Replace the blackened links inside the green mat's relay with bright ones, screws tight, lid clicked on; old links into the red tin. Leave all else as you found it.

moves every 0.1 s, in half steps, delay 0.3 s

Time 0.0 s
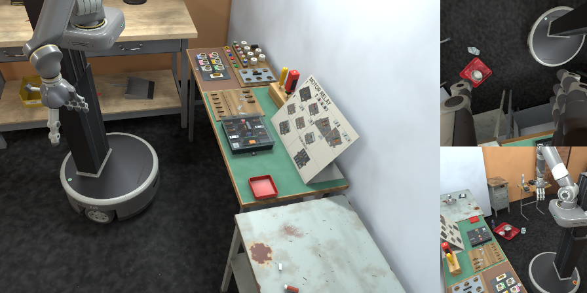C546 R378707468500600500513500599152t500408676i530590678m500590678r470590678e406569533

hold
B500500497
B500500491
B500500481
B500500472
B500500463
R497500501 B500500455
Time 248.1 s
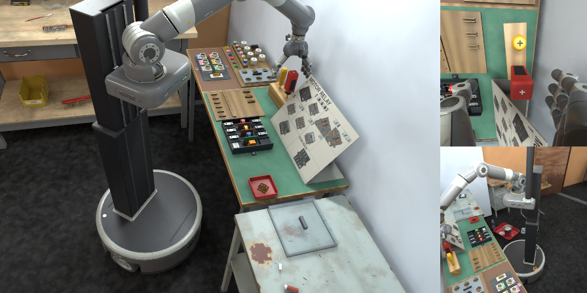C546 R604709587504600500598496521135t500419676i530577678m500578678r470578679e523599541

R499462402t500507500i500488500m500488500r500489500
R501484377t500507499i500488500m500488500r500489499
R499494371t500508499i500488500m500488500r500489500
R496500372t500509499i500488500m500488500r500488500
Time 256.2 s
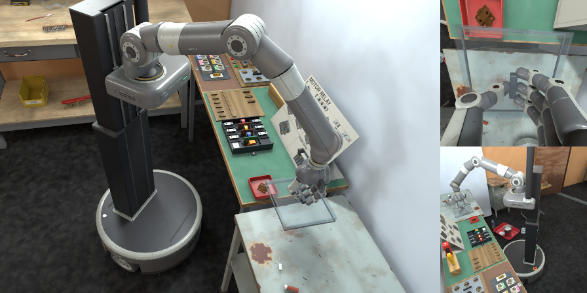C546 R591738433501600500597499525007t500483674i530513677m500514677r470512678e525601463

R455498614
R454498616500500500500
R452498615
R452498615502500501500
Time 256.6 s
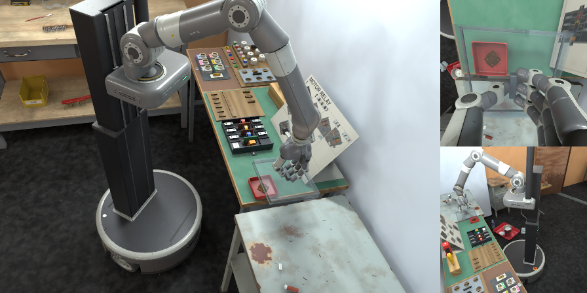C546 R581738459501600500597499525007t500483674i530513677m500514677r470512678e523590476

R454498616
R454498616
R454500616
R454500616
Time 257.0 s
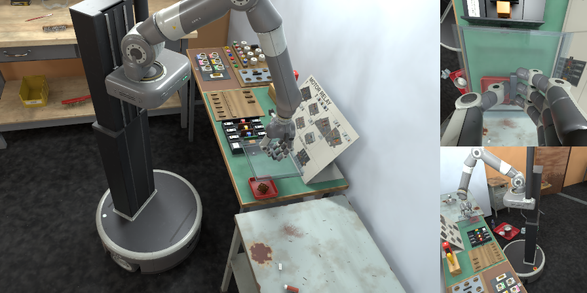C546 R572738482502600500597498524007t500483674i530513677m500514677r470512678e521583491

R453498613
R454500611503500499500
R458514598
R469528578500500500500
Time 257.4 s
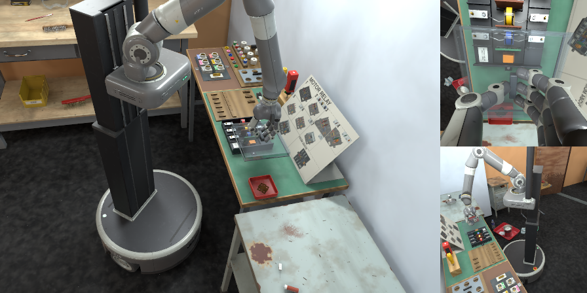C546 R562738508501600500597499524007t500483674i530513677m500514677r470512678e518579508

R482536543
R495536513
R498522499
hold
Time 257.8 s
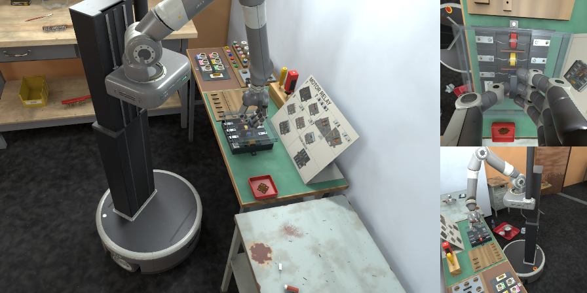C546 R554744528502600500597498524007t500483674i530513677m500514677r470512678e519582521

hold
R500504500502498496500
R501512498501498494500
R498514499
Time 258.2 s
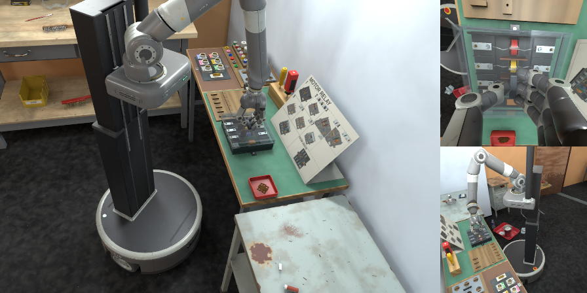C546 R554747528502600501597498524007t500483674i530513677m500514677r470512678e521584521

R497512501501500498500
R500512500
R500514500
hold
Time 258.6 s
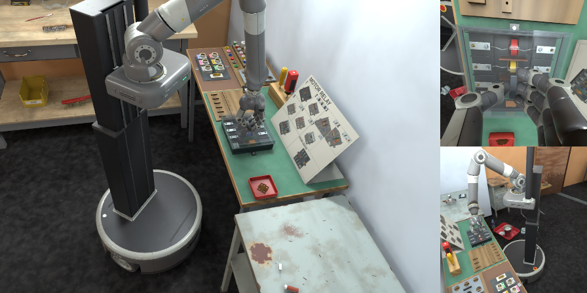C546 R554749528505600501597495525007t500483674i530513677m500514677r470512678e522586521

R500514500
hold
hold
R500512500t500519491i500489496m500489496r500489496
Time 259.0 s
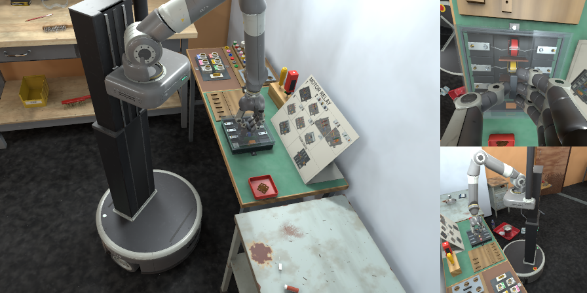C546 R554750528505600501597495525007t500483674i530513677m500514677r470512678e522586521

R500508500t500499500i500499500m500499500r500499500
R500506500t500498500i500501500m500501500r500501500
R500504500t500498500i500503500m500503500r500503500
R498502499t500497500i500504500m500504500r500504500
R498496499t500492501i500511500m500510500r500512500
R500476500t500479501i500518500m500517500r500521500
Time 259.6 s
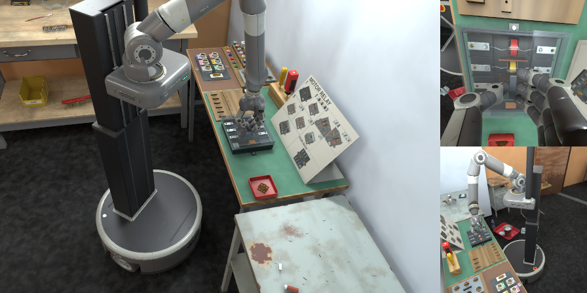C546 R554750528505600501597495525012t500481674i530515678m500516678r470514678e522586521

R500452500t500476501i500523500m500522500r500524500
R496428500t500483500r500517500
R488412496t500492500
R472406492
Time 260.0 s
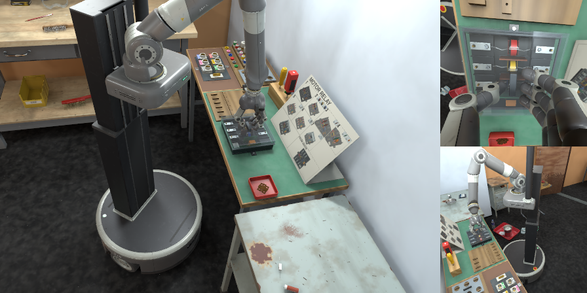C546 R554744528505600502597495525041t500466675i530531678m500531678r470532678e519582520

R459408488
R461426489
R468450492
R484476496
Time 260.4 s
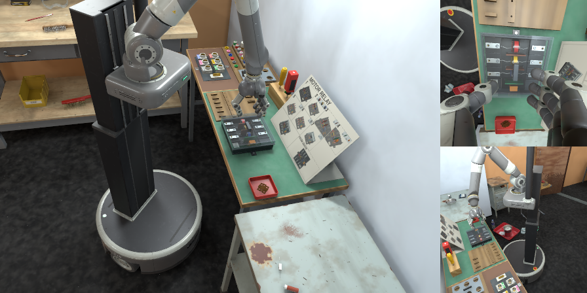C546 R548724526506600502597494525059t500458675i530541678m500540678r470540678e502566516

hold
R500500500
hold
hold
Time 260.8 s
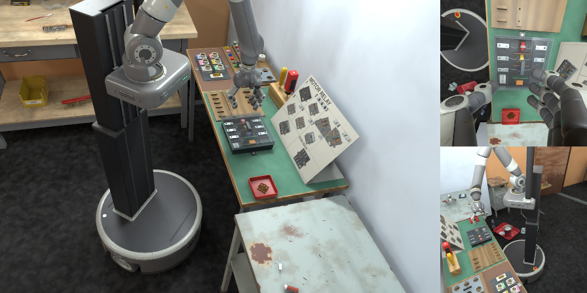C546 R544717525505600502597494525059t500458675i530541678m500540678r470540678e495561514

hold
hold
hold
hold
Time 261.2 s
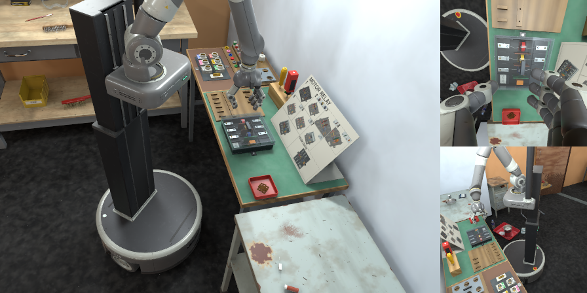C546 R544717525505600502597495525059t500458675i530541678m500540678r470540678e495561514

hold
hold
hold
hold
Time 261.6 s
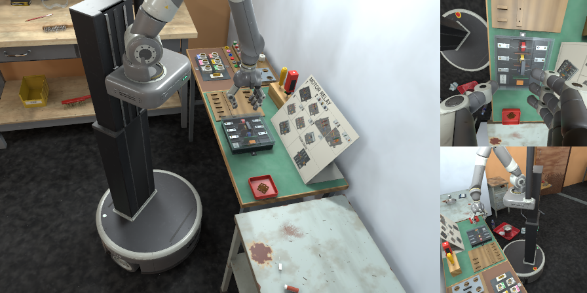C546 R544717525505600501597495525059t500458675i530541678m500540678r470540678e495561514

hold
hold
hold
hold
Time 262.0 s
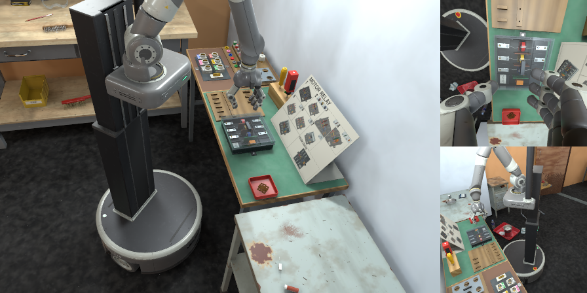C546 R544717525505600501597495525059t500458675i530541678m500540678r470540678e495561514

done
